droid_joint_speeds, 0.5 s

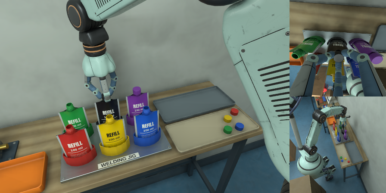R joints -10 18 85 -2 66 148, 502 83 161, 0 0 -100, -74 -67 0, 20, tips 0 -17 146, 19 8 147, -13 10 145. Torso joints 166. Camera 33 278 523, 63 -48 -61, -63 -78 -4

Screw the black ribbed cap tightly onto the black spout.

[0.00, 0.00, 0.00, 0.00, 0.00, 0.00, 0.75, -0.002, -0.055, 0.018, 0.068, 0.029, 0.030, -0.052, 0.040, 0.025, 0.000]
